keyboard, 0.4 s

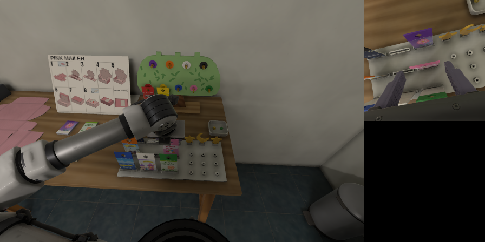R -45 428 362, 2 90 45, 100 0 -5, 69. Base. Camera 1342, 0 69 72, 100 0 0

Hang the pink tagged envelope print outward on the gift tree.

> f29 w10
